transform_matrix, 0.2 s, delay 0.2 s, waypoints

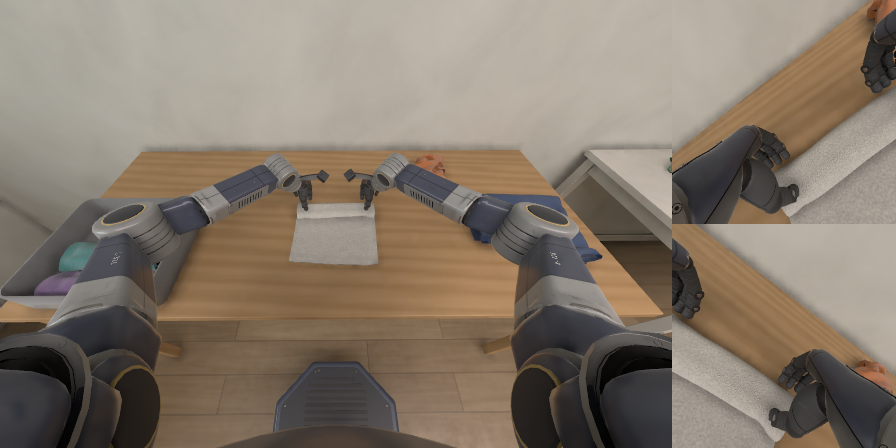R 656 -103 853, -7 9 -99, 100 5 -7, 37, tips 15 21 124, 21 73 125, 4 73 126, -12 73 122, -27 75 109. L 654 100 853, -7 -8 -99, -100 6 6, 36, tips 14 -21 125, 21 -73 125, 4 -73 125, -13 -73 122, -27 -75 109. Base. Head 0 52. Camera 109 0 1423, 62 0 -79, 0 -100 0
right matrix: -0.046 0.997 -0.070 0.656 0.995 0.052 0.087 -0.103 0.090 -0.065 -0.994 0.853; gripper: 0.037; thumb: 0.015 0.021 0.124; index: 0.021 0.073 0.125; middle: 0.004 0.073 0.126; ring: -0.012 0.073 0.122; little: -0.027 0.075 0.109
left matrix: -0.052 -0.996 -0.066 0.654 -0.995 0.058 -0.081 0.100 0.085 0.061 -0.995 0.853; gripper: 0.036; thumb: 0.014 -0.021 0.125; index: 0.021 -0.073 0.125; middle: 0.004 -0.073 0.125; ring: -0.013 -0.073 0.122; little: -0.027 -0.075 0.109
base: 0.000 0.000 0.000
head: -0.002 0.902

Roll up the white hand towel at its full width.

right matrix: -0.046 0.977 -0.208 0.669 0.995 0.064 0.079 -0.101 0.091 -0.203 -0.975 0.821; gripper: 0.035; thumb: 0.016 0.022 0.124; index: 0.021 0.072 0.125; middle: 0.004 0.072 0.126; little: -0.027 0.074 0.109
left matrix: -0.052 -0.977 -0.208 0.664 -0.995 0.068 -0.074 0.099 0.086 0.203 -0.975 0.821; thumb: 0.015 -0.022 0.125; index: 0.021 -0.072 0.125; middle: 0.004 -0.072 0.125; ring: -0.013 -0.074 0.122
head: 0.000 0.902
